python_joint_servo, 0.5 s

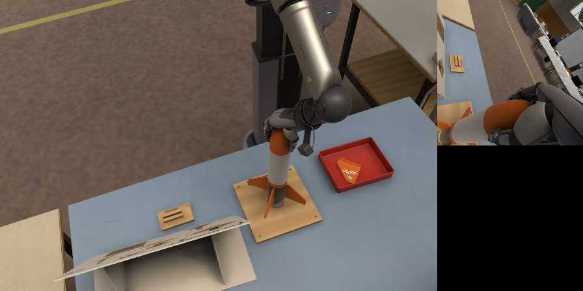R joints 133 7 9 76 -32 -90 153, 490 -233 1063, 0 0 -100, -76 -65 0, 42, tips 13 11 104, 17 65 106, 3 66 106, -11 58 102. Torso joints 834. Base. Camera 994 -426 1780, -60 6 -80, 21 97 -8
arm.servo_j([2.313, 0.124, 0.151, 1.332, -0.560, -1.569, 2.673])
arm.gripper.move(0.042)
arm.move_thumb(0.013, 0.011, 0.104)
arm.move_index(0.017, 0.065, 0.106)
arm.move_middle(0.003, 0.066, 0.106)
arm.move_ring(-0.011, 0.058, 0.102)
torso.move(0.834)
base.move(0.000, 0.000, 0.000)

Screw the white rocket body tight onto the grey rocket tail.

arm.servo_j([2.313, 0.125, 0.151, 1.331, -0.557, -1.569, 2.673])
arm.gripper.move(0.056)
arm.move_thumb(0.013, 0.002, 0.105)
arm.move_index(0.019, 0.074, 0.106)
arm.move_middle(0.003, 0.074, 0.106)
arm.move_ring(-0.010, 0.069, 0.102)
